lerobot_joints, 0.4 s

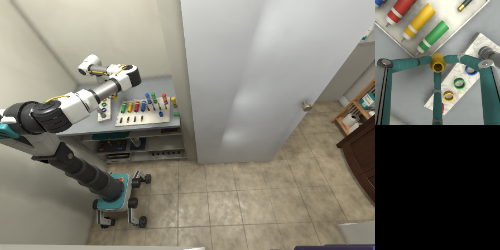R joints 78 41 -89 109 80 -87 -38, 542 -141 139, -2 -1 -100, -29 96 0, 23, tips 0 -18 198, 16 9 199, -15 9 199. Torso joints 478. Base. Camera -407 -776 998, 59 7 -81, -2 -100 -9
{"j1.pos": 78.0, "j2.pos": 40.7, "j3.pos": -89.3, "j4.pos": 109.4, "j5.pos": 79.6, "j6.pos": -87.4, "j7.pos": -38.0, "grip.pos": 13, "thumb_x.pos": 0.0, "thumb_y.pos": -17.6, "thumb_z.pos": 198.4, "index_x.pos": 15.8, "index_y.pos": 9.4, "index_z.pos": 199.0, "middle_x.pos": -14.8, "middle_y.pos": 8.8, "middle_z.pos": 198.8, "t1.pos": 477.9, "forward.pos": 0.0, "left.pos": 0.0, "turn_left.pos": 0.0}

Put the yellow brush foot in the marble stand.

{"j1.pos": 79.0, "j2.pos": 23.2, "j3.pos": -89.4, "j4.pos": 91.4, "j5.pos": 80.4, "j6.pos": -87.4, "j7.pos": -40.9, "grip.pos": 4, "thumb_x.pos": 0.0, "thumb_y.pos": -3.4, "thumb_z.pos": 194.2, "index_x.pos": -5.2, "index_y.pos": -3.6, "index_z.pos": 190.0, "middle_x.pos": 6.1, "middle_y.pos": -0.2, "middle_z.pos": 190.9, "t1.pos": 477.5, "forward.pos": 0.0, "left.pos": 0.0, "turn_left.pos": 0.0}
